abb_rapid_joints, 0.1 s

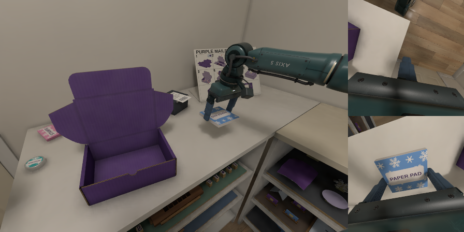R joints 116 52 -110 85 -76 83 -165, 537 -315 111, 14 6 -99, -26 97 3, 101. L joints 145 73 -122 126 -66 99 -105, 320 306 147, 0 0 -100, -42 91 0, 0. Torso joints 243. Base. Camera 116 -25 394, 82 -23 -52, -27 -96 0
T_ROB_R: MoveAbsJ [115.8,52.0,-110.4,84.7,-75.5,82.8,-164.7], vmax, fine, tool0;
T_ROB_R: g_MoveTo 101.5;
T_ROB_L: MoveAbsJ [145.4,73.4,-121.8,126.2,-65.7,99.4,-104.8], vmax, fine, tool0;
T_ROB_L: g_MoveTo 0.0;
Set_torso [243.1];
Set_base [0.0,0.0,0.0];

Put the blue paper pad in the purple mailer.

T_ROB_R: MoveAbsJ [117.6,48.8,-109.4,87.6,-71.6,86.0,-157.5], vmax, fine, tool0;
T_ROB_R: g_MoveTo 95.5;
T_ROB_L: MoveAbsJ [145.5,73.4,-121.7,126.1,-65.5,99.6,-104.8], vmax, fine, tool0;
Set_torso [241.6];
Set_base [-0.1,0.0,0.0];
